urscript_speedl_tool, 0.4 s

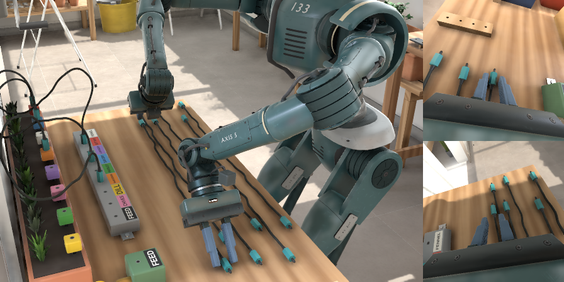R -179 632 1361, -25 71 66, 94 2 34, 24. L 24 672 810, 25 70 -67, -94 0 -35, 24. Base. Camera 688, 0 46 89, 100 0 0

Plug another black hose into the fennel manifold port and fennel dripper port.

speedl(in_tool([0.019, 0.000, 0.098, 0.01, 0.02, -0.02]), a=5) # right
rq_move(200) # right
speedl(in_tool([0.000, 0.000, 0.000, 0.00, 0.00, 0.00]), a=5) # left
rq_move(200) # left
set_base([0.000, 0.000, 0.000])
